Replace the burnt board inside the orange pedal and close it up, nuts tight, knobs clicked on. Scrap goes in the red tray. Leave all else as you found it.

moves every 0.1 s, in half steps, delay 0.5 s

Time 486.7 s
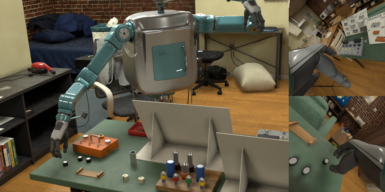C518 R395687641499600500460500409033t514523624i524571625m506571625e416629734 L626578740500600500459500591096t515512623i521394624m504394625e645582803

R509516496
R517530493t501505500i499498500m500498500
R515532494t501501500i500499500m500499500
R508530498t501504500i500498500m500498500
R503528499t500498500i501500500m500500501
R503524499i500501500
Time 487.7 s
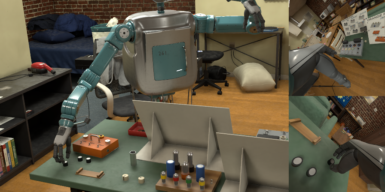C518 R398694640499600500460500409028t515526624i524569625m506569625e420631732 L626578740500600500459500591096t515512623i521394624m504394625e645582803

Rt500504500i500495500m500494500
Rt500510500i500489500m500489500
Rt500511500i500488500m500488500
Rt500509501i500494500m500495500
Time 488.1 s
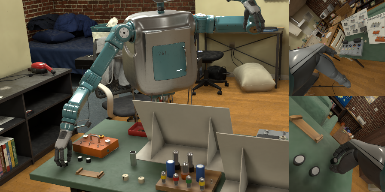C518 R398697640499600500460500409032t515524624i524570625m506570625e420632732 L626578740500600500459500591096t515512623i521394624m504394625e645582803

Rt500500499i499499499m500499499
Rt501508497i499497498m500496497
Rt502515494i498493497m500492496
Rt501514495m500493497
R500496500t501510497i499495499m499495498
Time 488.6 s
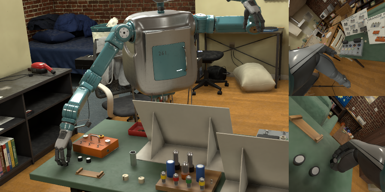C518 R398697640499600500460500409016t515530625i524561626m506561626e420632732 L626578740500600500459500591096t515512623i521394624m504394625e645582803

R500490500
R498482499
R500474500
R500468500
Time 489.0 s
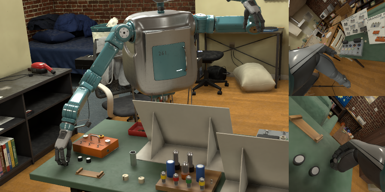C518 R398697640499600500460500409015t515531624i524560625m507561625e420632732 L626578740500600500459500591096t515512623i521394624m504394625e645582803

R500472500
R500480500
hold
hold
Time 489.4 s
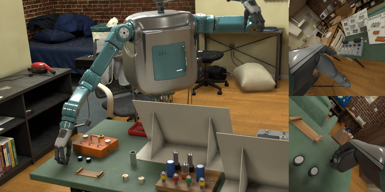C518 R398694640499600500460500409015t515531624i524561625m506561625e419631733 L626578740500600500459500591096t515512623i521394624m504394625e645582803

R500500500
hold
hold
R500474500
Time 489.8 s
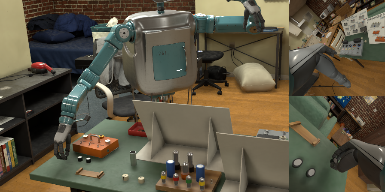C518 R398689640499600500460500409015t515531624i524561625m506561625e417631733 L626578740500600500459500591096t515512623i521394624m504394625e645582803

R501448503t500510497
R507436520500502500500
R516440543500504500500
R524460570500506500500m500494498
R532486592503510499500t500512497i499494498
R533500602503512499500t500514496i499493497m500492497
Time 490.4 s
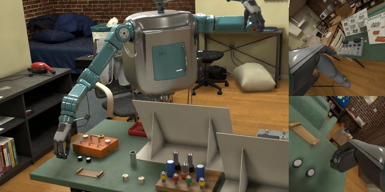C518 R398685640499600500460499409015t515531624i524561625m506561625e416630735 L626578740500600500459500591096t515512623i521394624m504394625e645582803

R531504599501510498500t501515495i499492497
R525508580501508498500t501516495i499492497m500491496
R518512555502506501500
R508510527502504501500
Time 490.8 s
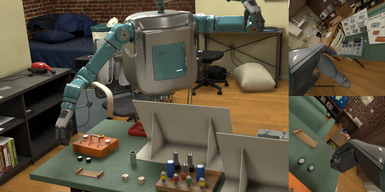C518 R402674651499600499456499410015t515531623i524560625m506561625e411632748 L626578740500600500459500591096t515512623i521394624m504394625e645582803

R502506508
hold
hold
hold
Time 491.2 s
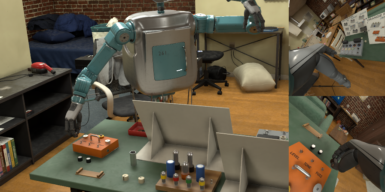C518 R408675669499600499450499413014t514532624i524560625m506561625e412637764 L626578740500600500459500591096t515512623i521394624m504394625e645582803

hold
hold
Rt503516495
hold
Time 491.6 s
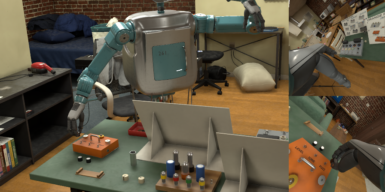C518 R409676672499600500449500414014t514532624i524559625m506561625e412637765 L626578740500600500459500591096t515512623i521394624m504394625e645582803

hold
R508510498
R514522496t501511497i498495499m500494498
R513526498
R510522499
R505518498
R503514499
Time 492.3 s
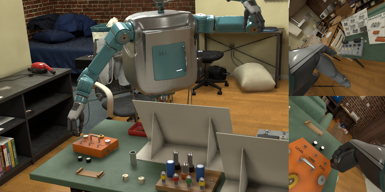C518 R409676671499600500449500414014t515531624i524560625m506561625e413637765 L626578740500600500459500591096t515512623i521394624m504394625e645582803

R499514502
R499514502
Rt502512497i499494498m500493497
hold
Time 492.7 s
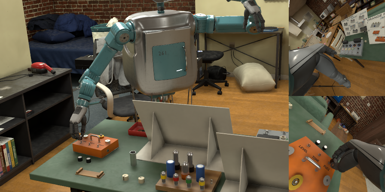C518 R411681671499600500449500414015t515531624i524560625m506561625e414639764 L626578740500600500459500591096t515512623i521394624m504394625e645582803

hold
Rt501510497i499496498m500495498
Rt500503499i500499499m500498499
Rt500499500i500501500m500501500
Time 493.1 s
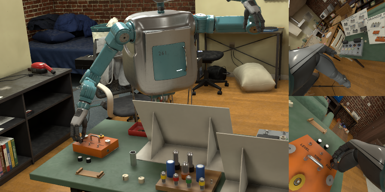C518 R412684671499600500449500414015t515531624i524560625m506561625e415640765 L626578740500600500459500591096t515512623i521394624m504394625e645582803

Rt500499500i500501500m500502500
Rt500499500i500502500m500502500
Rt500498500i500503500m500502500
Rt500494500i500508500m500507500
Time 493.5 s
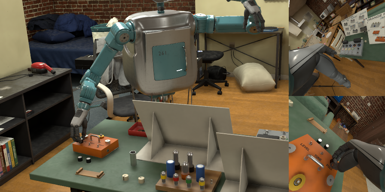C518 R412684671499600500449500414015t515530624i524560625m507561625e416640765 L626578740500600500459500591096t515512623i521394624m504394625e645582803

hold
Rt500497500
hold
Rt500501500
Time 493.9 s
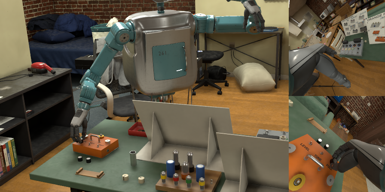C518 R412684671499600500449500414019t515528624i524562625m507563625e415640765 L626578740500600500459500591096t515512623i521394624m504394625e645582803

hold
hold
R502492501e491494500
R502482501
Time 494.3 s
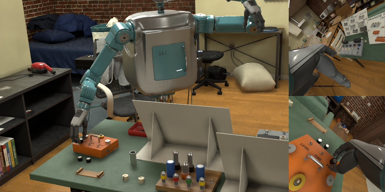C518 R411684671499600500449500414031t515524624i524570625m507569625e415640765 L626578740500600500459500591096t515512623i521394624m504394625e645582803

R501476498
R497476494
R489484483
R483494473
R485502474
R490506481
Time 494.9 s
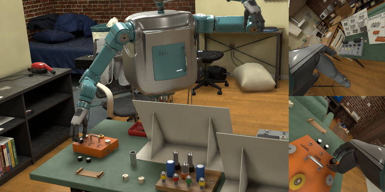C518 R412682671499600500449500414030t515524624i524570625m507569625e414638765 L626578740500600500459500591096t515512623i521394624m504394625e645582803

R495510493
R498512499
R500516500
R500520500
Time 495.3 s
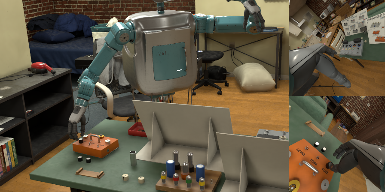C518 R409679667499600500449500414030t515524624i524570625m507569625e413637760 L626578740500600500459500591096t515512623i521394624m504394625e645582803

R501522503
R499522502
Rt500500501
R498518504
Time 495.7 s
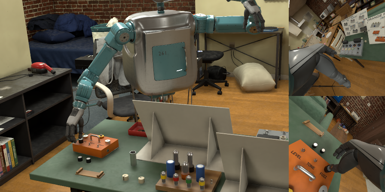C518 R408681665499600500449500414030t515524624i524570625m507569625e413638759 L626578740500600500459500591096t515512623i521394624m504394625e645582803

R500510504
R500500504
R500492504
R504486509t501499500
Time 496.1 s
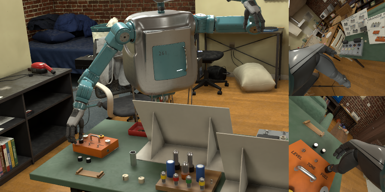C518 R408682665500600500449500414031t515524624i524570625m507569625e414638759 L626578741500600500459500591096t515512623i521394624m504394625e645582803

R512486520
R518494530t500499500
R513508526
R508518514
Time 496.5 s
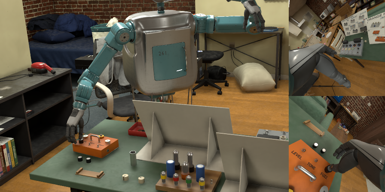C518 R408681665500600501449500414029t515525625i524570625m507569625e413638759 L626578740500600500459500591096t515512623i521394624m504394625e645583803

R505524507
R501522503
R500516500
R501508498
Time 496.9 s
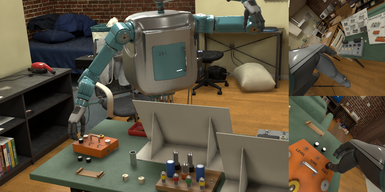C518 R411679670499600500449500414031t515524625i524570625m507569625e414638764 L626578740500600500459500591096t515512623i521394624m504394625e645582803

R500504500
hold
hold
hold
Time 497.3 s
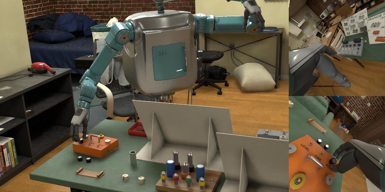C518 R412684671499600500449500414031t515524625i524570625m507569625e415640765 L626578740500600500459500591096t515512623i521394624m504394625e645582803

Rt500506500i500495500m500495500
Ri500490500
Rt500506500m500495500
Rt500505500i500495500m500495500
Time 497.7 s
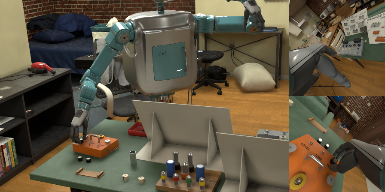C518 R412685671499600500449500414031t515524625i524570625m507569625e415640765 L626578740500600500459500591096t515512623i521394624m504394625e645582803

Rt500505500i499500500m500495500
Rt500503499i499498500m500499500
Rt500507498i499496499m499499499
Rt500508497i499495498m499498498
Rt500509497i499493498m500495498
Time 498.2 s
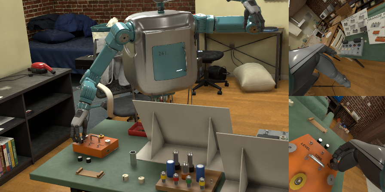C518 R412685671499600500449500414018t515530625i524562626m507564625e415640765 L626578740500600500459500591096t515512623i521394624m504394625e645582803

R500496500
Rm500496499
hold
Rt501510497
Rt501511497i499493498m500495498
Rt501512497i499492498
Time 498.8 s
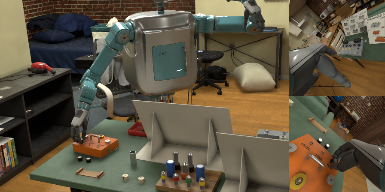C518 R412685671499600500449500414015t515531624i524561626m507562625e415640765 L626578740500600500459500591096t515512623i521394624m504394625e645582803

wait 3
R500498500500498500500t501509497i499495498m500496498
R500500500t500503499i500498499m500499499
Rt500499500i500501500m500501500
R500498500t500499500i500501500m500502500
R500490500500502500500t500498500i500502500m500502500
R500480500t500498500i500503500m500503500
R500464500t500495500i500507500m500505500
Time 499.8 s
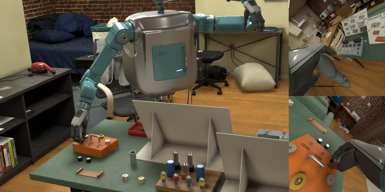C518 R412685671499600500450500414015t515531624i524561626m507562625e415639765 L626578740500600500459500591096t515512623i521394624m504394625e645582803

R500454496500498500500t500495500i500507500m500505500
R497464464500494500500m500504500
R493480433500490500500e485478435
R493498417501486498500
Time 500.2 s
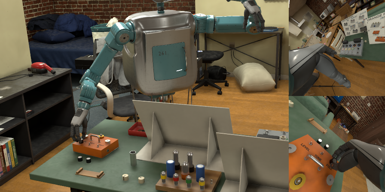C518 R412682671499600500449500414020t515529624i524563626m507564625e415639765 L626578740500600500459500591096t515512623i521394624m504394625e645582803

R493514417500486500500
R494534440500490500500i499500500
R496550466500494500500
R499552486
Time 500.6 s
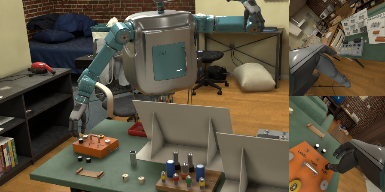C518 R411675664499600500453500412031t515524624i524570626m507570625e412636757 L626578740500600500459500591096t515512623i521394624m504394625e645582803

R500542496
R502524501
hold
hold
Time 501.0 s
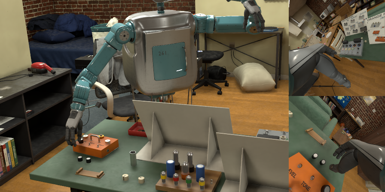C518 R410680651499600501459501409031t515524624i524570626m507570625e413634747 L626578740500600500459500591096t515512623i521394624m504394625e645582803

hold
hold
hold
hold
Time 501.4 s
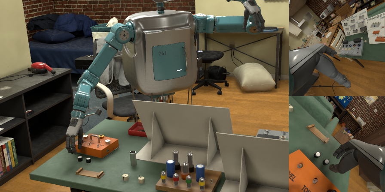C518 R410687650499600501460500408031t515524624i523570626m507570625e416636745 L626578740500600500459500591096t515512623i521394624m504394625e645582803

R508514498
R516528495
R516534495
R510530499
R503526499
R500524500
R502516501
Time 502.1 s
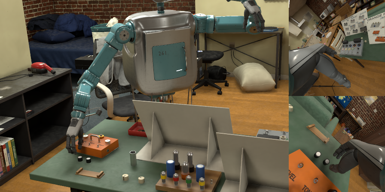C518 R411689650500600501460500408031t515524624i523570626m507570625e417637745 L626578740500600500459500591096t515512623i521394624m504394625e645582803

hold
R500500500
hold
Rt500503500i500496500m500497500
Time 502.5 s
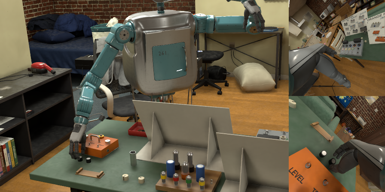C518 R413695650499600501460500409031t515524624i523570626m507570625e420638744 L626578740500600500459500591096t515512623i521394624m504394625e645582803

Rt500509500i500490500m500492500
Rt500512500i500488500m500488500
Rt500504499i500497499m500498499
Rt501509497i499496498m499497498
Rt502516495i499494497m499494497
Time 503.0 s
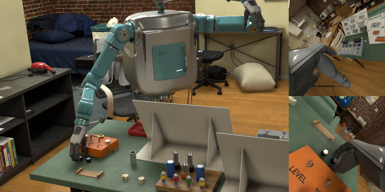C518 R413697650499600501460500408030t515524624i523569626m507569625e420638744 L626578740500600500459500591096t515512623i521394624m504394625e645582803

Rt502518494i499491497m499492497
R500494500t501516495m500492497
R500486500m500492497
R500476500i498491497
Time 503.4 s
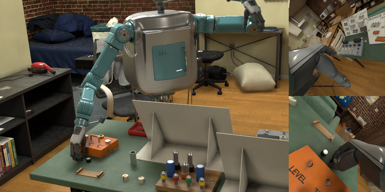C518 R413697650499600500460500408017t515531624i524562625m506563625e420638744 L626578740500600500459500591096t515512623i521394624m504394625e645582803

R500470500
R500470500
R500474500
R500486500
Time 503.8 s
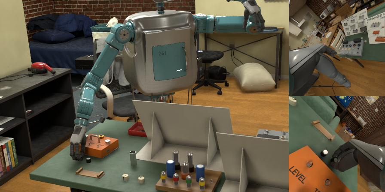C518 R413695650499600501460500408014t515533624i524561625m506563625e420638744 L626578740500600500459500591096t515512623i521394624m504394625e645582803

hold
R500500500
hold
hold
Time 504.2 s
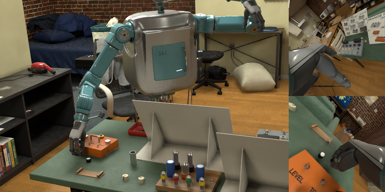C518 R413689650499600500460500408014t515533624i524561625m506562625e418637745 L626578740500600500459500591096t515512623i521394624m504394625e645582803

R500478500
R501454503
R507438513500502500500
R512438529500508500500
R522458555500514500500
R529484573500518500500
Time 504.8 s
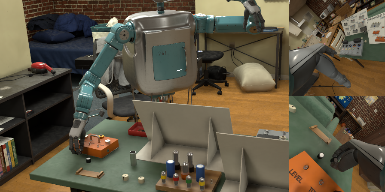C518 R413687650499600501460500408014t515533624i523561625m506562625e417636745 L626578740500600500459500591096t515512623i521394624m504394625e645582803

R526502564500518500500
R519510545500512500500
R510510524503506499500
hold
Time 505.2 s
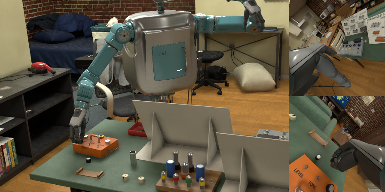C518 R416675656499600500455500411014t515533624i523561625m506562625e415636750 L626578740500600500459500591096t515512623i521394624m504394625e645582803

hold
R500500500500500500500
hold
hold
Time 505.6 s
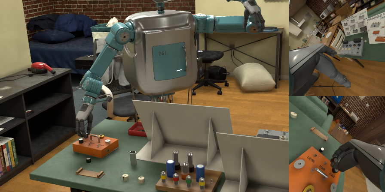C518 R420676666499600500447500415014t515533624i523561625m506562625e417640758 L626578740500600500459500591096t515512623i521394624m504394625e645582803

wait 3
R507512495
R514522492
R514524492
R510520494t500516495
R504518497
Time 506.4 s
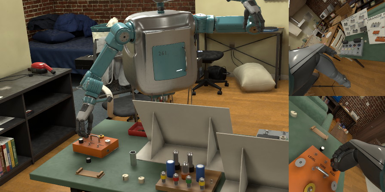C518 R420676667499600500447500415014t515533624i523561625m506562625e417640758 L626578740500600500459500591096t515512623i521394624m504394625e645582803

R500516500e499498502
R500516500e496498503
R500514500
hold
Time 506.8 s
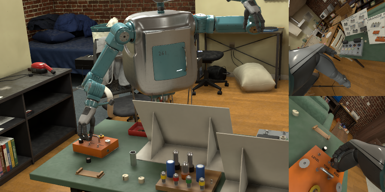C518 R422680665499600501447500415014t515533624i523561625m506562625e419641757 L626578740500600500459500591096t515512623i521394624m504394625e645582803

hold
hold
Rt501508498i499496499m500496499
Rt499500500i500499500m500499500
